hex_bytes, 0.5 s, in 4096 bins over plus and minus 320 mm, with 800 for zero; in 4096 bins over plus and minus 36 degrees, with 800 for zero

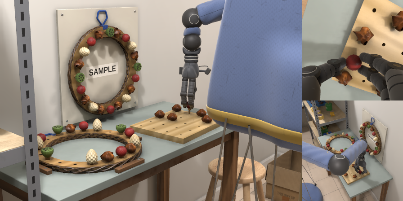R 170 472 1823, -1 100 -3, -30 -3 -95, 24, tips 0 -24 176, 15 24 178, -15 22 178. Base. Camera 546, 0 25 97, 100 0 0

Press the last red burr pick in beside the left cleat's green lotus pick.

7A09036E1800800800EF98008008008007F97FF8007FA7FA800800803
